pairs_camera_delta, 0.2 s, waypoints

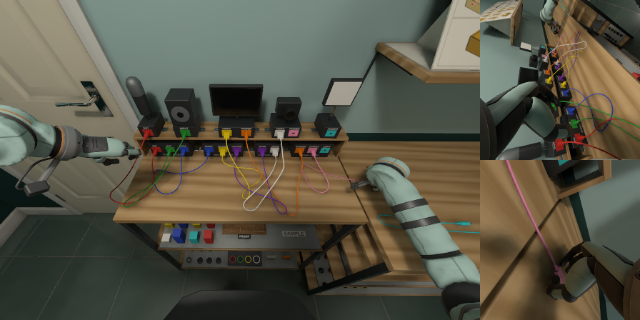R 486 89 650, 42 69 59, 28 -72 63, 12, tips 14 23 90, 14 57 91, 5 36 62. L -292 0 452, -17 29 94, -93 27 -25, 10, tips 14 -23 90, 15 -56 91, 6 -37 62. Base. Head 0 41. Camera 1366, 0 -66 -75

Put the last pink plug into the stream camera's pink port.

R: position x=+0 y=+1 z=+1 rotation rx=-0.1 ry=-0.1 rz=+0.0 grip=-5 thumb thumb_x=+1 thumb_y=+5 thumb_z=+0 index index_x=+1 index_y=-4 index_z=+0 middle middle_x=+0 middle_y=+0 middle_z=+0 | L: position x=+0 y=+0 z=+1 rotation rx=-0.1 ry=-0.1 rz=+0.1 grip=+1 thumb thumb_x=+0 thumb_y=+0 thumb_z=+0 index index_x=+0 index_y=+0 index_z=+0 middle middle_x=+0 middle_y=+0 middle_z=+0 | base forward=+0 left=+0 turn_left=+0.0
